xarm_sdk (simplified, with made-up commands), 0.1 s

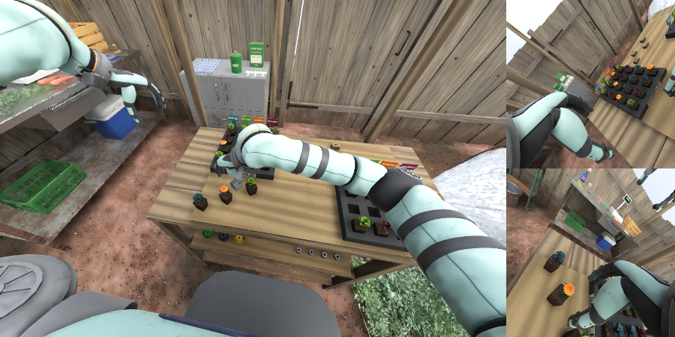R 400 147 145, 0 0 -100, 45 89 0, 63, tips 12 1 105, 18 77 106, 3 77 106. L 449 349 322, 0 0 -100, -97 26 0, 63, tips 13 -1 104, 18 -77 105, 3 -77 105. Base. Head 10 46. Camera 111 16 559, 63 12 -77, 18 -98 -1
right.set_servo_cartesian([400.0, 146.6, 144.7, 180.0, -0.2, 153.1])
right.set_gripper_position(669)
right.move_thumb(12.3, 0.8, 104.6)
right.move_index(17.8, 76.9, 105.7)
right.move_middle(2.9, 76.9, 105.5)
left.set_servo_cartesian([449.2, 348.6, 322.4, 180.0, 0.2, -104.9])
left.set_gripper_position(668)
left.move_thumb(13.2, -1.3, 104.0)
left.move_index(17.9, -77.4, 105.5)
left.move_middle(2.9, -77.0, 105.0)
base.move(0.0, 0.0, 0.0)
head.move(10.1, 45.7)

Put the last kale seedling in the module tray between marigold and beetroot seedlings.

right.set_servo_cartesian([380.2, 190.9, 129.4, 180.0, -0.3, 158.3])
right.move_thumb(12.4, 1.4, 104.5)
right.move_index(17.7, 77.1, 105.7)
right.move_middle(2.9, 77.1, 105.5)
left.set_servo_cartesian([449.2, 348.7, 322.5, 180.0, 0.2, -104.9])
left.set_gripper_position(672)
left.move_thumb(13.2, -1.1, 104.0)
left.move_index(17.9, -77.6, 105.5)
left.move_middle(3.0, -77.2, 105.0)
base.move(0.1, 0.1, 0.0)
head.move(10.0, 45.6)
